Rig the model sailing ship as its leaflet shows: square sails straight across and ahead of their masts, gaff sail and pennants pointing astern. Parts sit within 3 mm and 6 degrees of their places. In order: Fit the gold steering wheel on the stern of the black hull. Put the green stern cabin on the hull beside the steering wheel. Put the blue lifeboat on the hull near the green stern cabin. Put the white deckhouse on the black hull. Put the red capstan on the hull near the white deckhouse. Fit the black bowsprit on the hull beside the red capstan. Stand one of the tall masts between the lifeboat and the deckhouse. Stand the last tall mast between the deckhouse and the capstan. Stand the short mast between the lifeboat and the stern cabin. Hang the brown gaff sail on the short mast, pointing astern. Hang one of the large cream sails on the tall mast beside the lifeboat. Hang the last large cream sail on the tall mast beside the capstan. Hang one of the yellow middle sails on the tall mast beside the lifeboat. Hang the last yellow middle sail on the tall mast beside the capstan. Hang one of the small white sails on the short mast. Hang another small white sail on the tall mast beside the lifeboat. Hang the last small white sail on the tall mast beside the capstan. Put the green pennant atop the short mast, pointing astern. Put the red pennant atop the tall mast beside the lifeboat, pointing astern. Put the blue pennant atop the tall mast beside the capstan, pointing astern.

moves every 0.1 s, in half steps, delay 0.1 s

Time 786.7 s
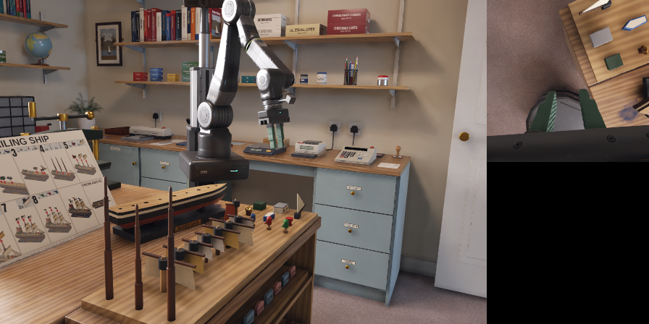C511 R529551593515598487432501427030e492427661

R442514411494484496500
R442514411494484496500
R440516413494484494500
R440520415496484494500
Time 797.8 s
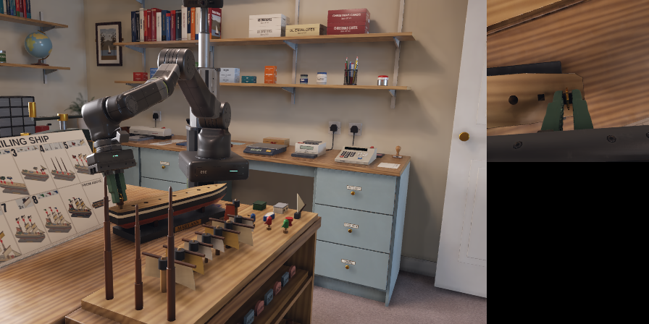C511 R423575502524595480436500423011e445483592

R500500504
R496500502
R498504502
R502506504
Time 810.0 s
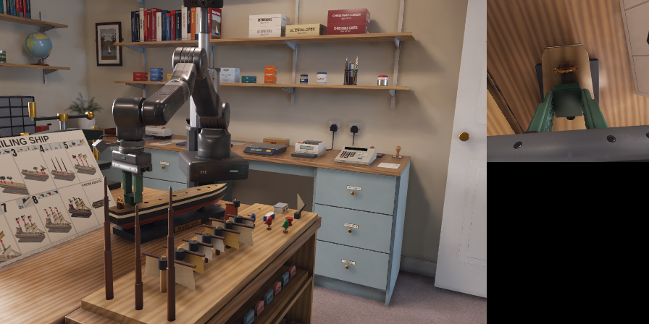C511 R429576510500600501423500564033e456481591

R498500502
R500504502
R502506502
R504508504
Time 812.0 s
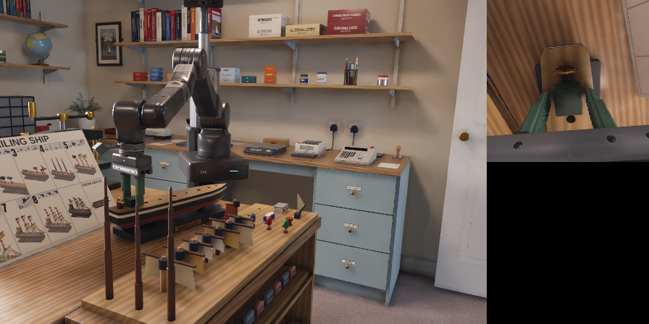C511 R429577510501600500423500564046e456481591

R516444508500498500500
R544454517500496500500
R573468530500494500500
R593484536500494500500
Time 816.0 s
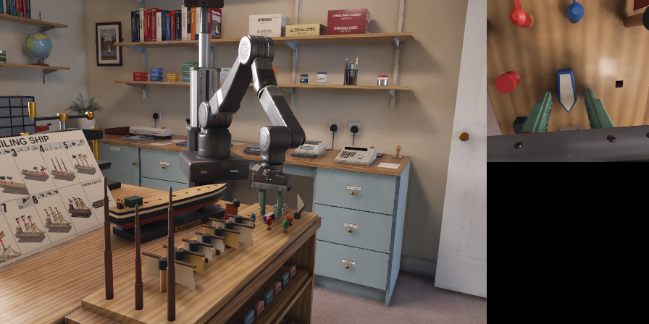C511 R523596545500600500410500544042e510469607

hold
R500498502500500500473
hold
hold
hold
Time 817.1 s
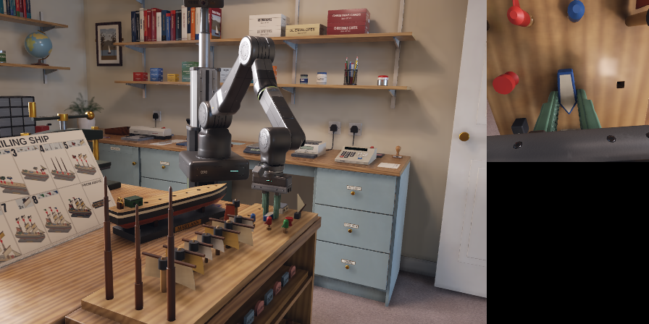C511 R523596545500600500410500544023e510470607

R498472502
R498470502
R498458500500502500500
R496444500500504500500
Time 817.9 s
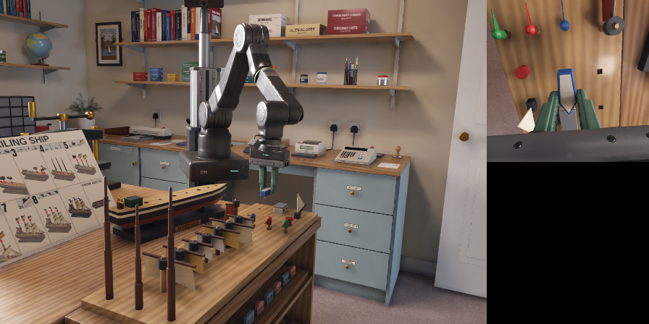C511 R520575544500600500412500548023e505458614

R416450484500506500500
R402472482500508500500
R396488482500508500500
R396494482500506502500
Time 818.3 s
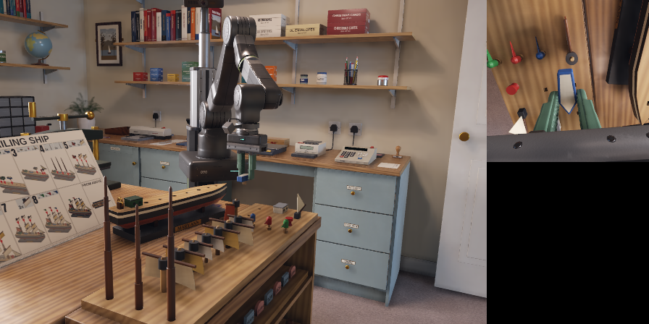C511 R501566540501600500415501553023e495452615

R396498482500506502500
R396498482500508500500
R396498482500508500500
R396498482500506502500
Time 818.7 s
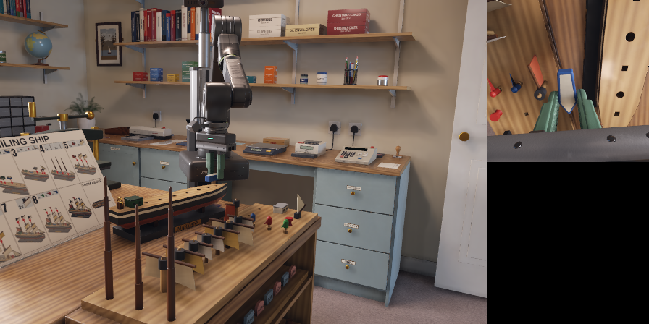C511 R479565536501600500418500557023e483453612

R396500482498506502500
R400502482498508500500
R408506484500508500500
R420514486
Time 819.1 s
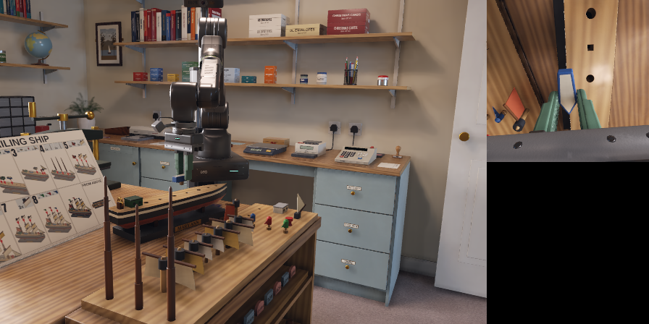C511 R457566532501600500421501561023e472455609

R440522491500504502500
R460528495
R480526498498502500500
R494522500498502500500
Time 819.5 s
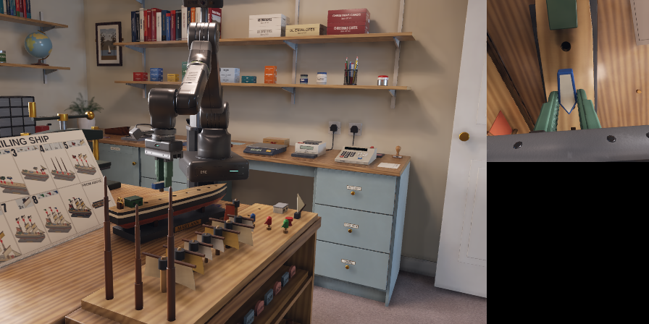C511 R445571530500600500422500563023e466460604

R500512502
hold
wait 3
R502498504
hold
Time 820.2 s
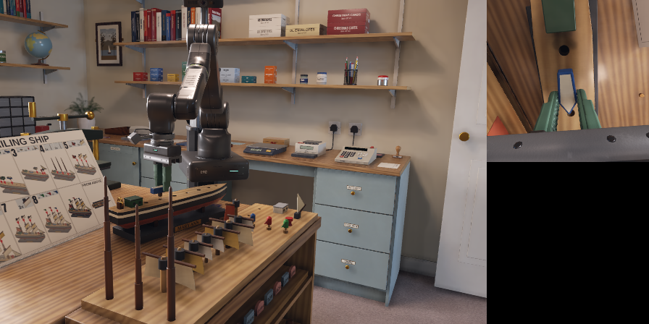C511 R445574529500600500423500564023e465461603

R504498502
hold
hold
hold
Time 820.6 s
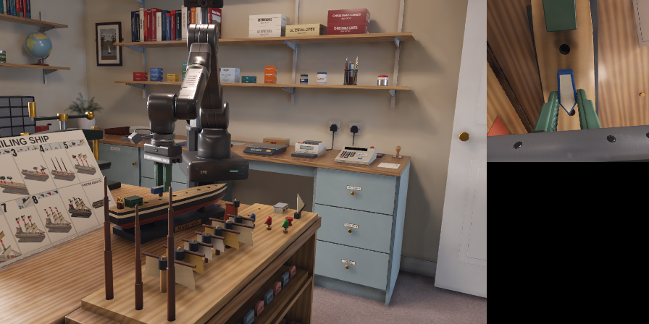C511 R445574530500600500423500564023e465461603

R500500502
R500504502
R500508502
R500510504
R500508504
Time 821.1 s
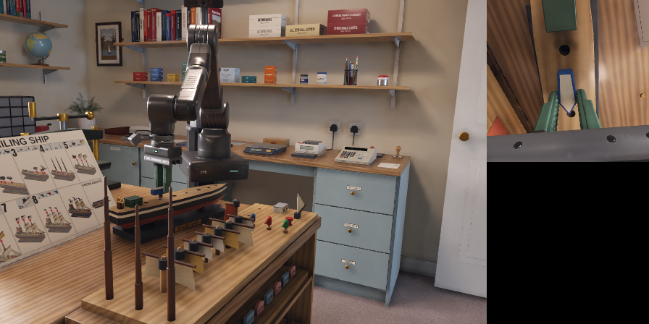C511 R445575530500600500423500564023e465462602

R500504506
R502500504
R502500500
R504500498
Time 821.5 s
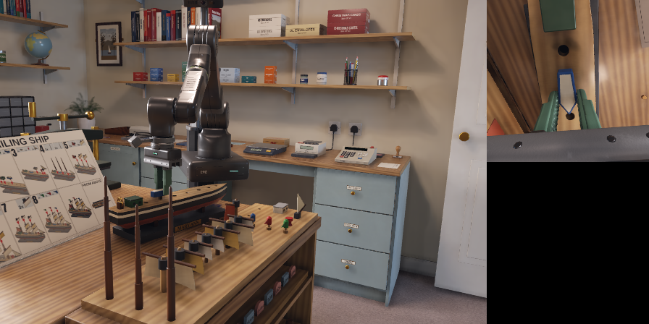C511 R445576530500600499423500564023e465462602

R506500500
R504500502
R500500502
R496500502
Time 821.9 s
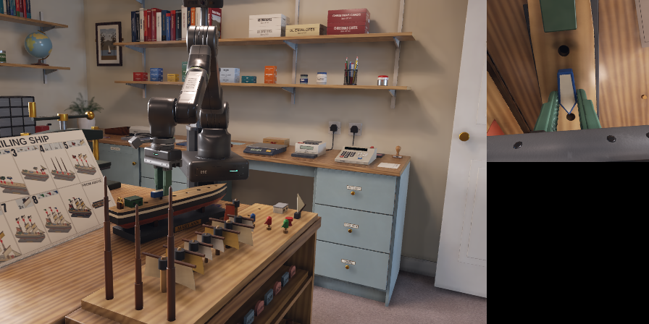C511 R445577530500600500423500564023e465463602

R500504502
R502508502
R504510502
R502508502
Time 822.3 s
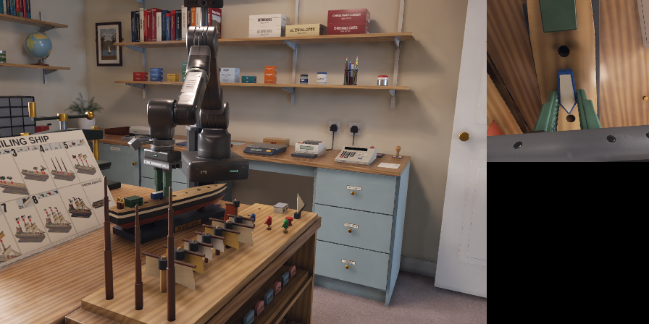C511 R445578530500600500423500564023e465463601

hold
hold
R502498502
R502498502500500500515
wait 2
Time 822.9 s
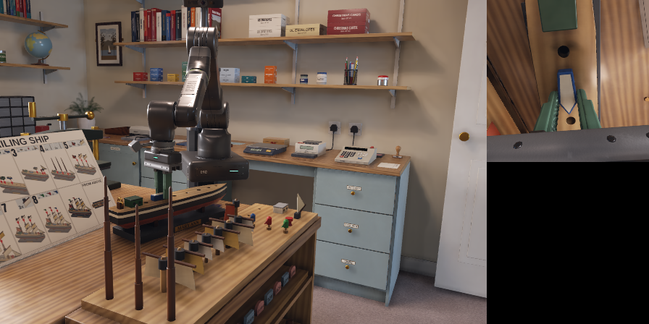C511 R445579530500600500423500564023e465464601

hold
R500494502
R500480502
R502464502500500500512
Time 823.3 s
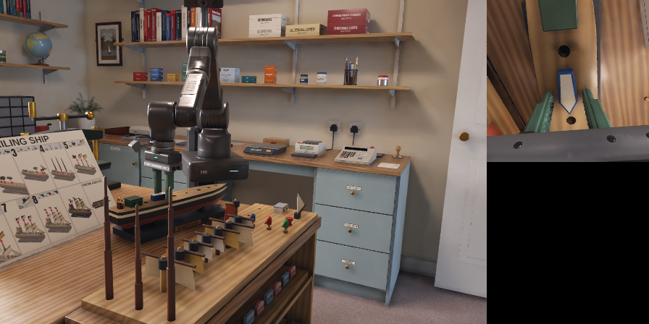C511 R445579530500600500423500564038e465464601

R506450504
R516446508500498500500
R544456519500496500500
R575474532500494500500
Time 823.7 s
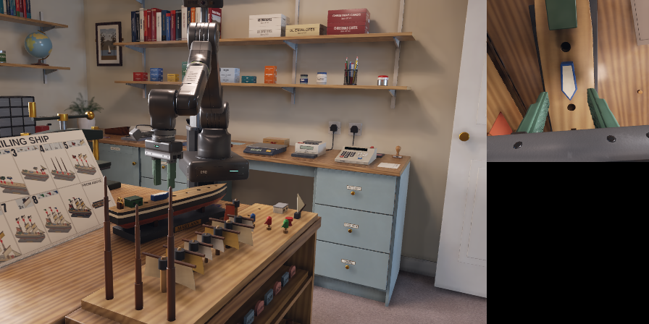C511 R446569530500600500423500563050e466459605

R593492538500494500500
R599504540500494500500
R599514538500492500500
R601516540500492500500
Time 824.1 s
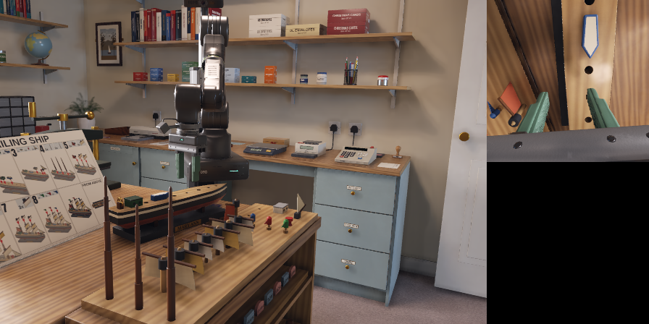C511 R464567537500600500420500560050e475453611

R599518540500494500500
R599516540500494500500
R599516540500492498500
R599516540500492498500
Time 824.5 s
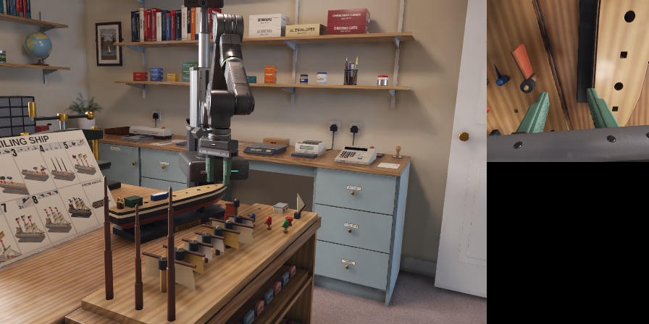C511 R486571545499600500417500556050e486451615

R599516538500492500500
R599518538500494500500
R597520540500494498500
R593520540500494498500
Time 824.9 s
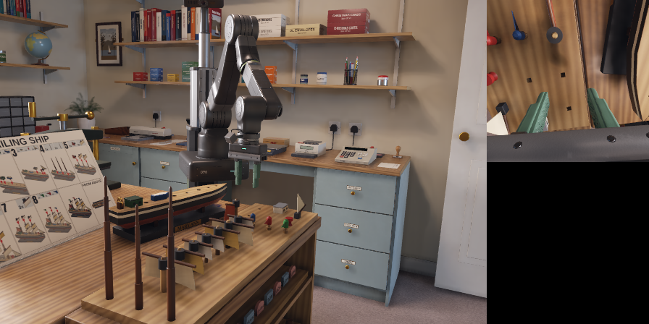C511 R507575553499600500414500551050e498451618

R587522534500494500500
R575526530500494500500
R558532523500494498500
R542532517500496498500
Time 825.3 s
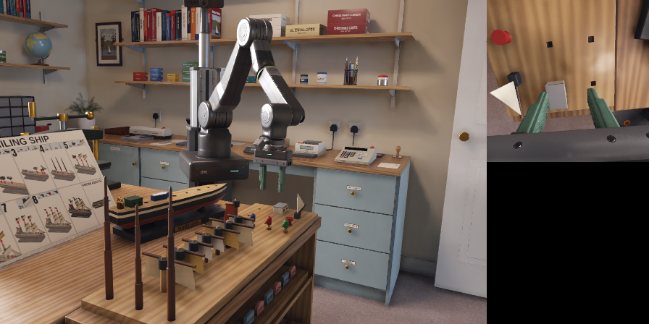C511 R526580560499600500412499547050e509453621

R524528511
R510522506500498500500
R502512502
hold
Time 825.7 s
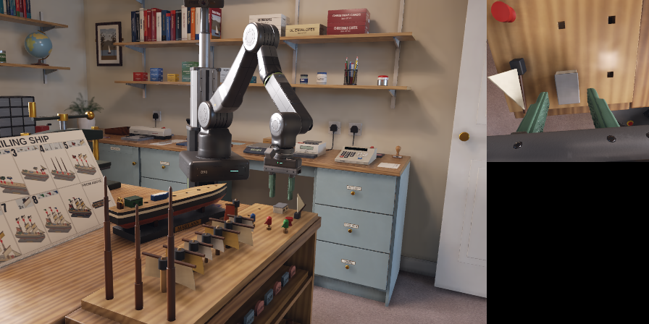C511 R532587563500600500411500545050e514457620

R498498502
hold
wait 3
R496500500
hold
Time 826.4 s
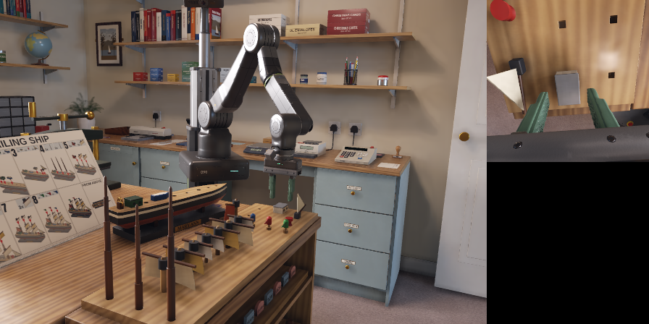C511 R532587563500600500411500545050e514457620

hold
hold
R500516502
R500532502
R498538500
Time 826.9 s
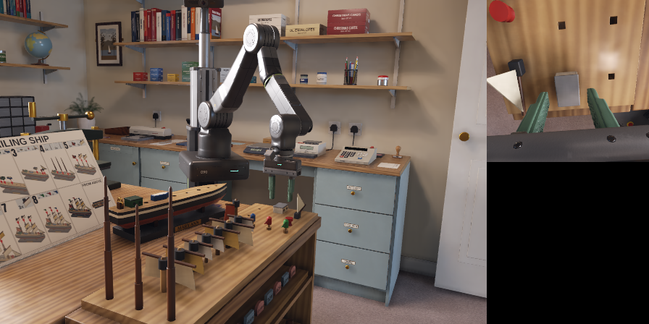C511 R532588563500600500411500545050e514458619

R498532500
R498520502
R500510502
hold
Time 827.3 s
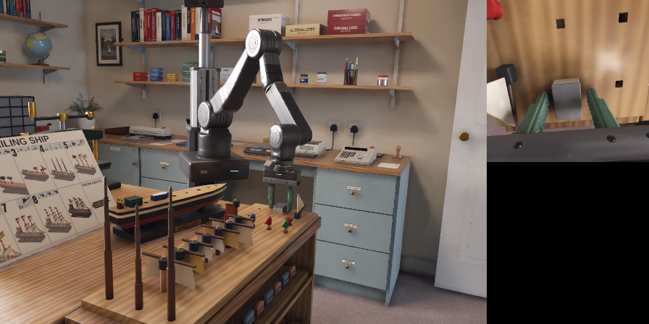C511 R532595562500600500411500545050e516463616

hold
R498498500500500500473
hold
R498498502
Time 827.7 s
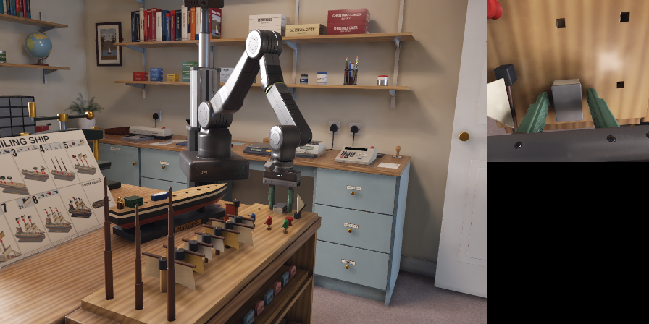C511 R532596562500600500411500545050e516463616

hold
hold
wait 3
R500488502
R498478502
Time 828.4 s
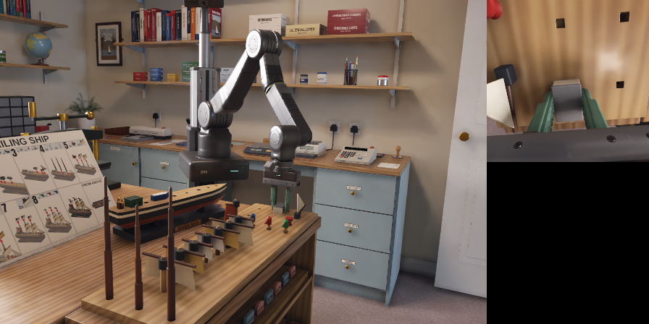C511 R532596563500600500411500545033e516463616

R498472502
R498470502
R496460500500502500500
R490448498500504500500
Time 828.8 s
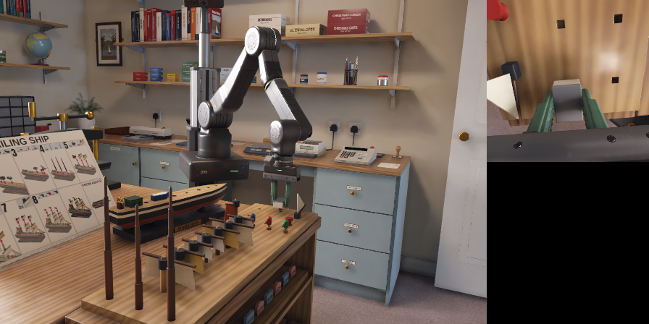C511 R532591563500600500411500545033e515460618

R474438495500506500500
R454434493500506500500
R430442486500506500500
R412456482500508500500
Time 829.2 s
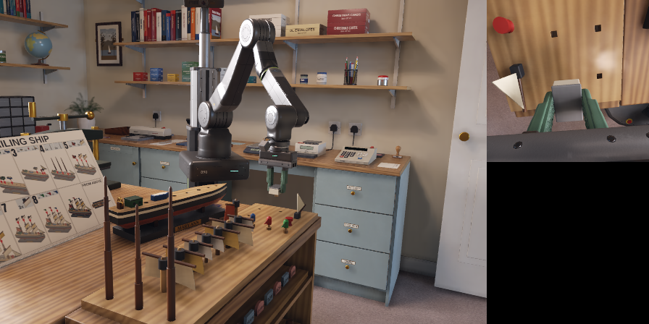C511 R527579562500600500412500548033e509452622

R400472480500508500500
R398480480500508500500
R396482480500508500500
R396484482500508502500
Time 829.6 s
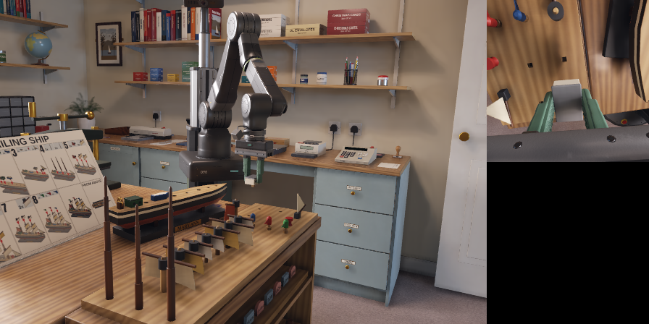C511 R507572557500600500415500553033e497447622

R398484482500506502500
R398484480500506500500
R398484480500508500500
R400488482500508502500
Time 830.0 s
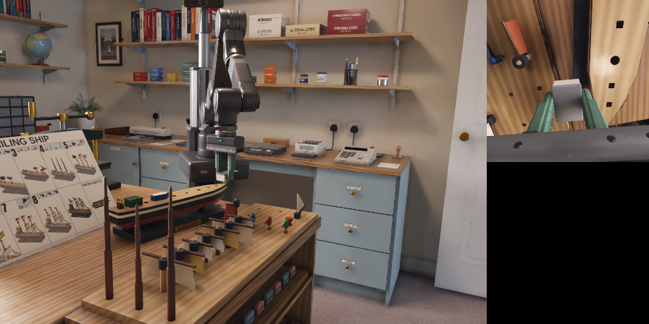C511 R485569553500600500418500557033e485446620

R410494484500508502500
R420502484498506502500
R438514489498504500500
R458524493500504500500
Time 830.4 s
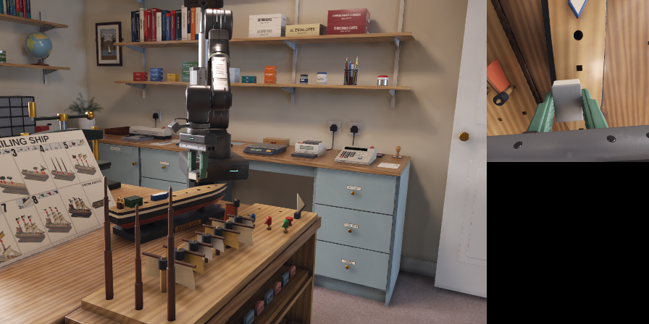C511 R465568549500600500421500562033e476447617

R478526498
R494522500
R500512502
hold
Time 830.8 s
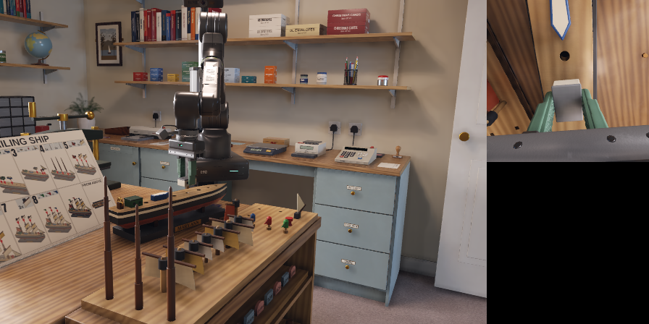C511 R459573547500600500422500563033e473450613

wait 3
R502498502
hold
R502498502
hold
hold
R500500502498502502500
R500504502494502504500
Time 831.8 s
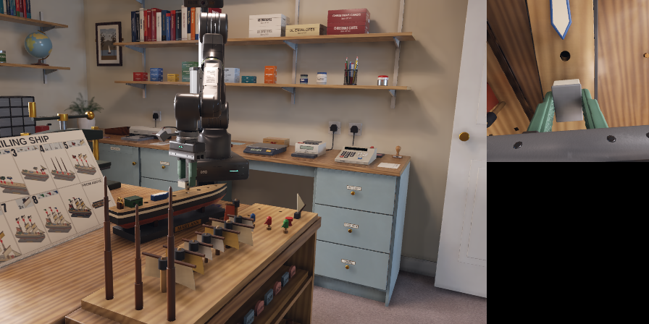C511 R460574547500600500422500563033e473451613

R500508502494500504500
R500508504
R500508504
R500504506
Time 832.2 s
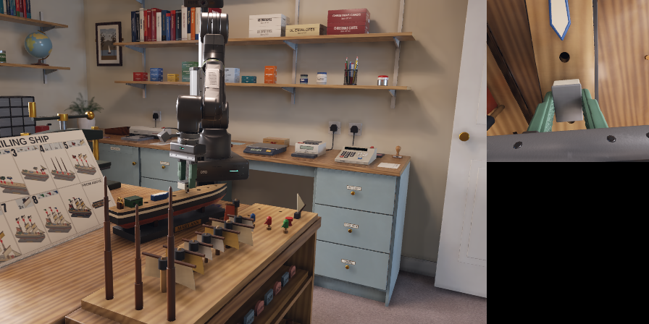C511 R459575547498600497423500564033e473451613

R502500504
R502500498
hold
R504500500
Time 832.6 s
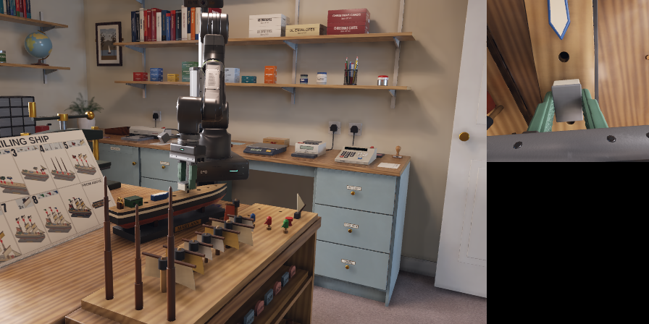C511 R459576547498600497423500563033e473451613

R504500504
R498500502
R496502502
R498504502
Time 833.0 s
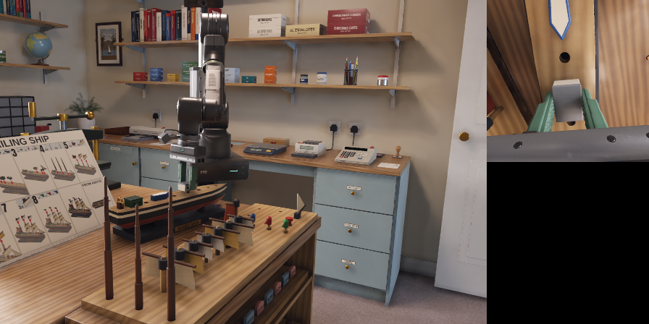C511 R459576547498600497423500563033e473451613

R502508502
R502510502
R502508502
hold
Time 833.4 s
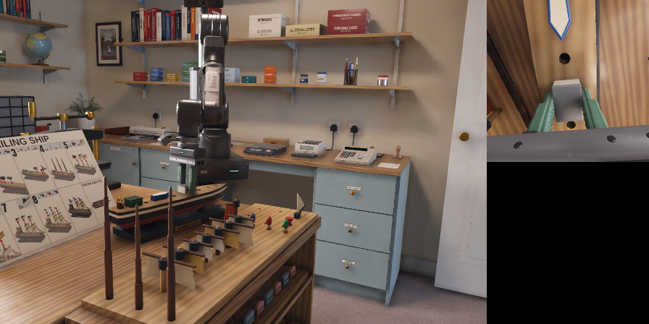C511 R459578547498600497423500563033e473452612

hold
hold
R500498502500500500513
hold
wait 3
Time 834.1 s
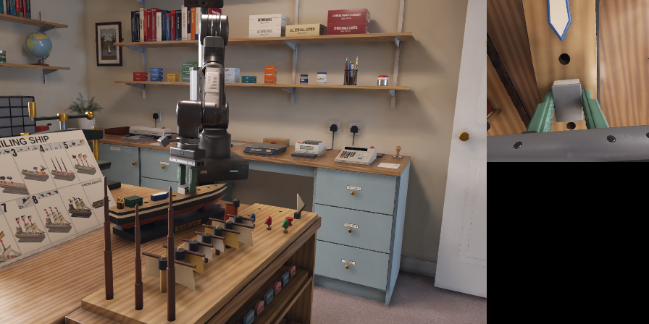C511 R459578547498600497423500563045e473452611

hold
R502496502
R502482502
R502466502500500500494
R504450502
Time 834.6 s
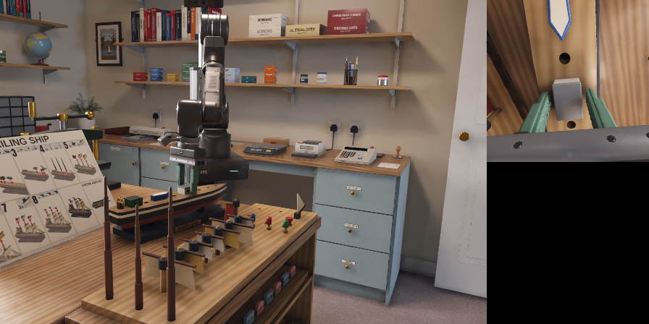C511 R460577547498600497423500563046e474452612

R512446500
R540456493500496500500
R572474486500492500500
R592494482500492500500
